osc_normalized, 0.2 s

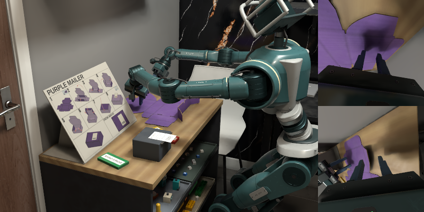R 694 -117 831, 23 59 -78, 11 -81 -58, 41. L 670 59 814, 30 -43 -85, 95 12 27, 32. Base. Camera -314 1514 1489, 47 -80 -37, -86 -51 -1

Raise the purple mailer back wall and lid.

[0.004, 0.004, 0.011, 0.179, 0.023, -0.109, 0.09, -0.205, -0.073, 0.018, 0.002, 0.084, 0.012, 0.21, 0.000, 0.000, 0.000]
